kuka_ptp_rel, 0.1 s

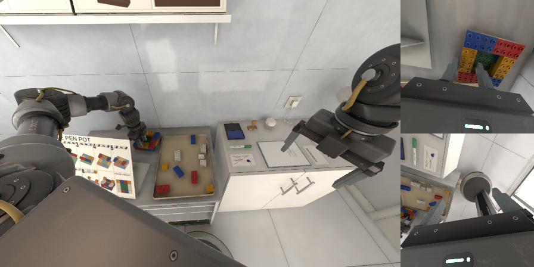R joints 135 24 -103 128 -68 36 -133, 381 -145 404, 0 0 -100, -51 -86 0, 110. L joints 83 66 -106 85 -67 -1 34, 459 550 65, 0 0 -100, 97 26 0, 42. Torso joints 750. Base. Camera 123 32 686, 63 27 -73, 39 -92 0

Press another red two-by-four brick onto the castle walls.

R: PTP_REL {A1 -0.01, A2 0.02, A3 -0.02, A4 -0.02, A5 -0.01, A6 -0.01, A7 -0.05}
L: PTP_REL {A1 0.10, A2 -1.29, A3 0.76, A4 1.41, A5 -0.89, A6 -0.68, A7 3.01}
